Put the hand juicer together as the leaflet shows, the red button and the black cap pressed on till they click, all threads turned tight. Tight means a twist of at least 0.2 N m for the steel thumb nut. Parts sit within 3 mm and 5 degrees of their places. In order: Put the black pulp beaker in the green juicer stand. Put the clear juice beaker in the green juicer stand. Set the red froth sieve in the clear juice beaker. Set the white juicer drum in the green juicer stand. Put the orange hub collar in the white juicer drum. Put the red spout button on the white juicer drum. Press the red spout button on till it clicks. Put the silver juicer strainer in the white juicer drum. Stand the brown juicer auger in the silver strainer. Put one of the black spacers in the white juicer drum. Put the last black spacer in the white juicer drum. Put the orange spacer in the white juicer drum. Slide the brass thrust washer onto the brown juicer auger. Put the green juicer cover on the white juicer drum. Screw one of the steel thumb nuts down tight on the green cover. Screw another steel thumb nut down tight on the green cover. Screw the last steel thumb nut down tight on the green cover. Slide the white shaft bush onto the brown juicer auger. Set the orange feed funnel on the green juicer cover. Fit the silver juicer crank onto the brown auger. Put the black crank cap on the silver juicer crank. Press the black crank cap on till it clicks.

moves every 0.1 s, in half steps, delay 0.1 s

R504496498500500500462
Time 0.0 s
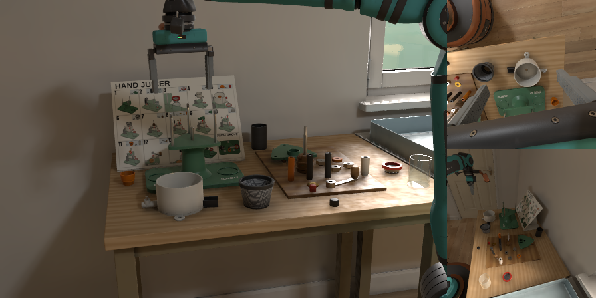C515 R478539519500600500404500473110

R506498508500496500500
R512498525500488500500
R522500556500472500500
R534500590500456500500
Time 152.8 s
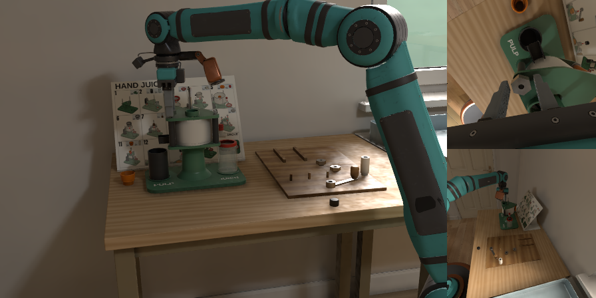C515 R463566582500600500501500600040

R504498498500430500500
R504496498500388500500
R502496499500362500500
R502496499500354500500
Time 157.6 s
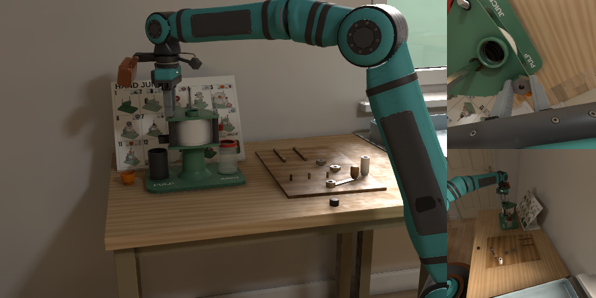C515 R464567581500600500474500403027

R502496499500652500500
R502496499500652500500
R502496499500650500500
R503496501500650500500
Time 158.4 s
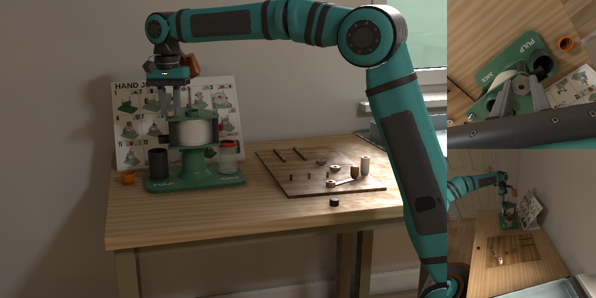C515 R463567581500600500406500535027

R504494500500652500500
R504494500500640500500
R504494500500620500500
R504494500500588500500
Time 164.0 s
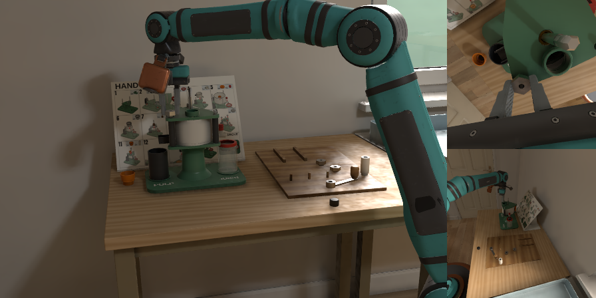C515 R463566581500600500597500474027

R504496498500652500500
R504496498500652500500
R504496498500652500500
R502496499500652500500
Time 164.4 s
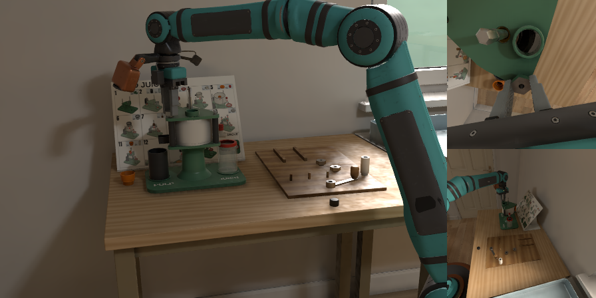C515 R464566581500600500554500416027

R502496499500652500500
R502496499500650500500
R502496499500650500500
R502496499500650500500
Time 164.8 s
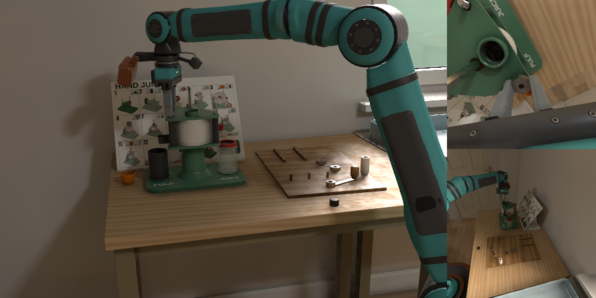C515 R464566581500600500474500403027

R502496499500652500500
R502496499500652500500
R502496499500652500500
R502494499500652500500
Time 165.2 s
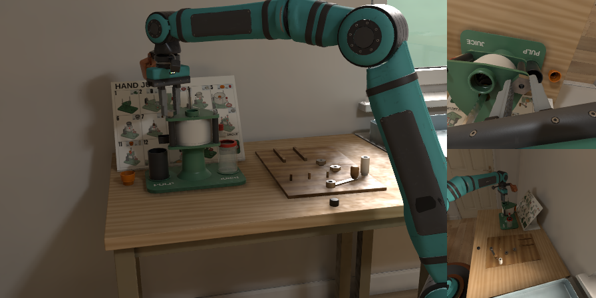C515 R463566581500600500411500454027

R503494501500652500500
R503494501500652500500
R503494501500650500500
R504494500500650500500
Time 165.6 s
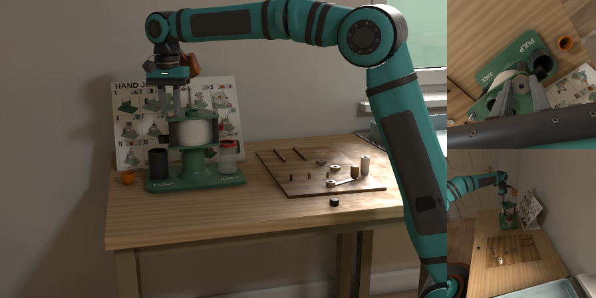C515 R463566581500600500406500535027

R504494500500650500500
R504494498500648500500
R504494498500632500500
R504494498500608500500
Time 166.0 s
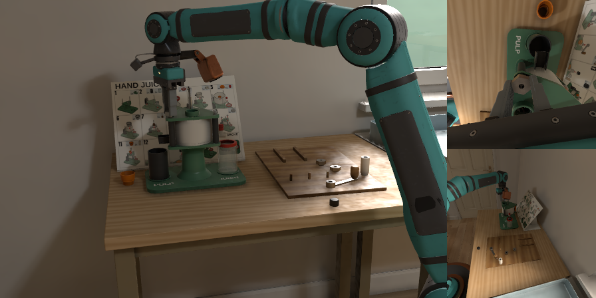C515 R463567581500600500462500593027

R504494500500570500500
hold
hold
hold
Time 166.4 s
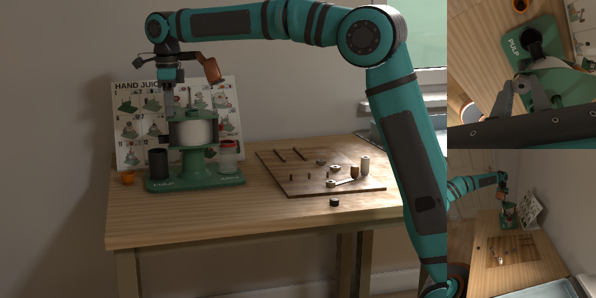C515 R463567581500600500500500600027

hold
hold
R504494498500500500513
hold
hold
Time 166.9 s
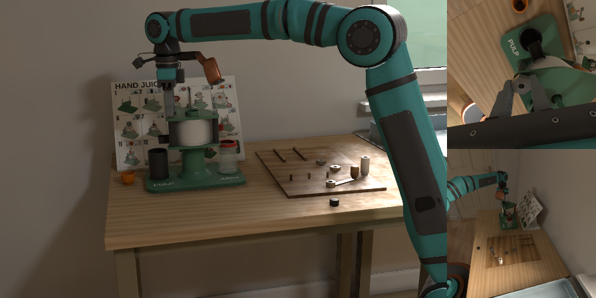C515 R464566582500600500501500600040

hold
R502498499500474500500
R502498499501430502500
R502498499501388502500
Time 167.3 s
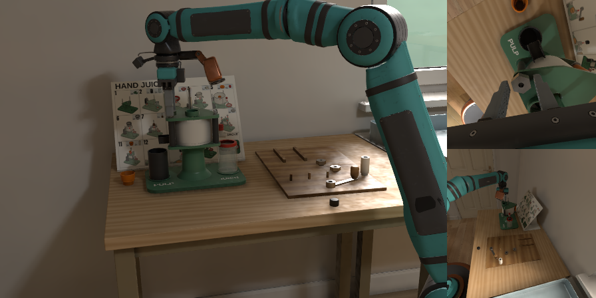C515 R464566582500600500499500600040

R502496499500362500500
R502496499500352500500
R502496499500350500500
R504498498500348500500
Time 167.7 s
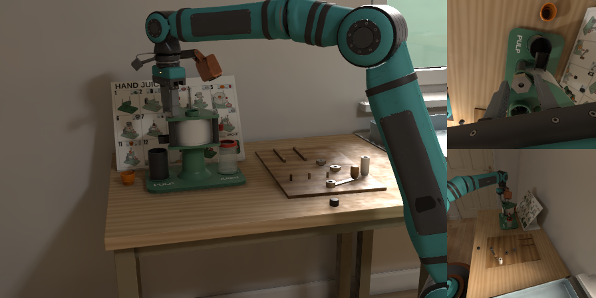C515 R463566582500600500430500571040

R504498498501348502500
R504498498501348502500
R504496498501350502500
R502496499500350500500
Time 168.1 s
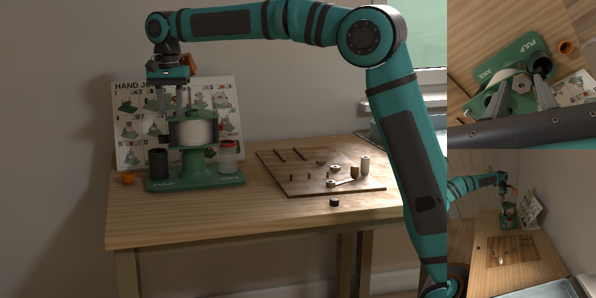C515 R464566582500600500400500495040

R502496499500350500500
R502496499500348500500
R504496498501348502500
R504496498499348503500
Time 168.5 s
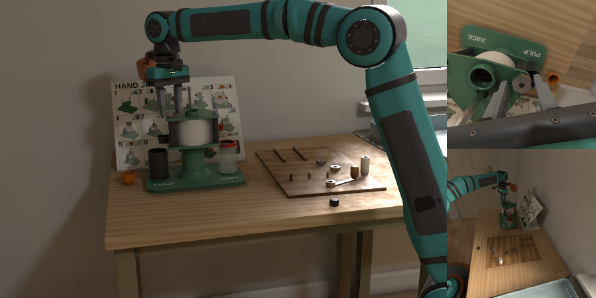C515 R463566582501600500428501430040

R504496498498350501500
R502498499500350500500
R502498499500350500500
R501498497500348500500
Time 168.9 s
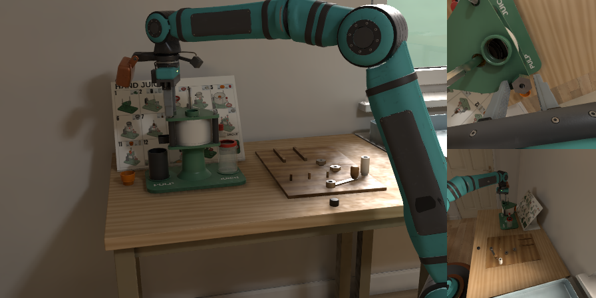C515 R464566582500600500504500400040

R502496499500348500500
R502496499500348500500
R502496499500350500500
R504496498500350500500
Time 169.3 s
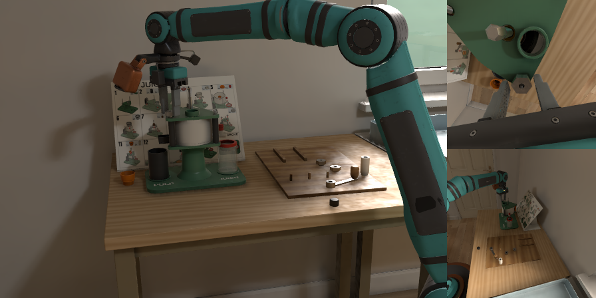C515 R463566582500600501577500436040

R504496498499350498500
R504496498499360498500
R502496499499380498500
R502498499500412500500
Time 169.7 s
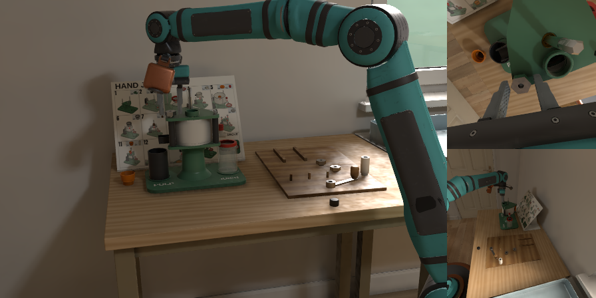C515 R464566582500600500599500512040

R502498499500448500500
hold
hold
R501496497500498500479
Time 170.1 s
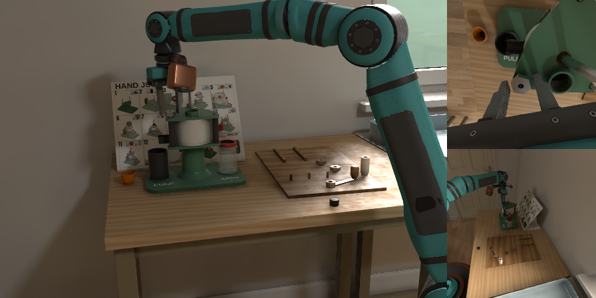C515 R464566582500600500587500549040

hold
hold
R504496498
R504496498500526500500
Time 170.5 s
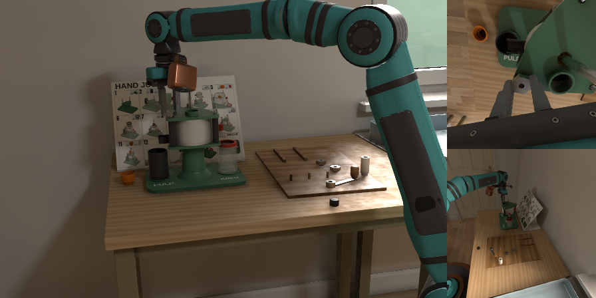C515 R463566582500600500587500550027

R504496498500570500491
R504496498500612500500
R504496498500636500500
R504496498500646500500
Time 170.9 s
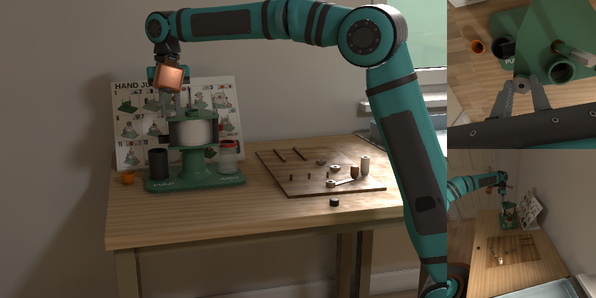C515 R463566582500600500599500514027

R504496498500650500500
R504496498500652500500
R504496498500652500500
R502496499500652500500
